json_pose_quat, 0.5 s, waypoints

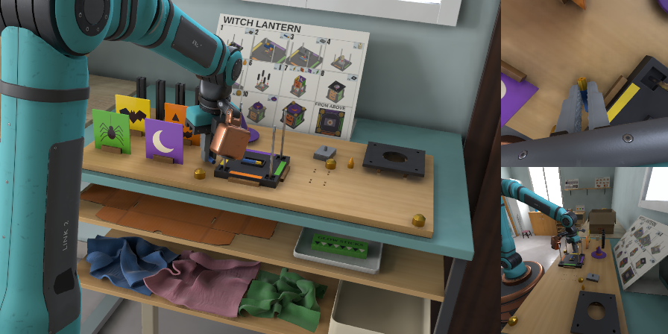R 702 3 38, 8 9 -99, 77 -64 0, 9. Camera -422 -457 607, 86 27 -44, 33 -94 7
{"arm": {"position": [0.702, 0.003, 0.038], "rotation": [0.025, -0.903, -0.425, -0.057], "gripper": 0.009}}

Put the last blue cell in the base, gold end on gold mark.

{"arm": {"position": [0.718, -0.008, 0.154], "rotation": [0.026, -0.888, -0.455, -0.056], "gripper": 0.006}}
